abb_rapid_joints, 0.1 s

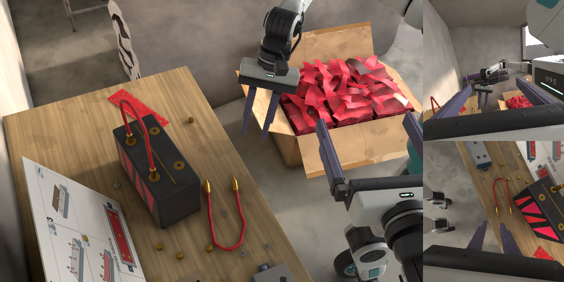R joints 96 60 -94 113 -87 68 -20, 474 -197 139, 22 29 -93, 94 -31 13, 37. L joints 47 34 -9 113 -57 76 -28, 380 65 428, -9 -99 -7, -100 9 2, 128. Torso joints 390. Base. Camera 695 491 959, -11 -63 -77, -99 17 0
T_ROB_R: MoveAbsJ [95.7,60.0,-94.0,113.4,-87.2,68.5,-19.6], vmax, fine, tool0;
T_ROB_R: g_MoveTo 37.4;
T_ROB_L: MoveAbsJ [47.0,34.4,-9.1,112.9,-57.4,76.1,-28.4], vmax, fine, tool0;
T_ROB_L: g_MoveTo 128.0;
Set_torso [390.1];
Set_base [0.0,0.0,0.0];

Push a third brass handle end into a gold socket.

T_ROB_R: MoveAbsJ [97.2,48.9,-95.9,109.0,-90.6,73.9,-16.6], vmax, fine, tool0;
T_ROB_L: MoveAbsJ [47.2,34.4,-9.1,112.8,-57.3,76.1,-28.2], vmax, fine, tool0;
Set_torso [389.0];
